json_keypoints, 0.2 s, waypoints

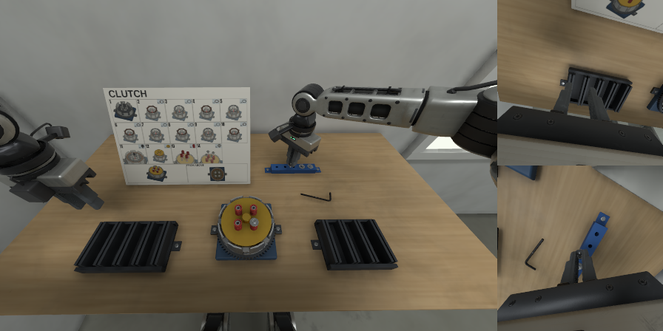R 504 -142 919, 0 0 -100, 78 62 0, 8. L 310 360 982, 0 0 -100, 0 -100 0, 30. Base. Head 0 47. Camera 120 0 1310, 68 0 -73, 0 -100 0
{"right": {"points": [503.3, -142.0, 1038.8, 492.7, -151.2, 918.7, 514.9, -133.5, 918.8]}, "left": {"points": [310.6, 359.6, 1101.8, 310.1, 334.8, 981.7, 310.1, 385.0, 981.9]}, "base": [0.0, 0.0, 0.000], "head": [0.001, 0.820]}

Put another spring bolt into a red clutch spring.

{"right": {"points": [463.2, -112.3, 1058.8, 459.5, -121.5, 938.8, 467.9, -103.3, 938.8]}, "left": {"points": [310.0, 360.1, 1102.0, 310.3, 334.9, 982.0, 310.1, 385.1, 982.0]}, "base": [-0.3, 0.0, 0.000], "head": [0.007, 0.818]}
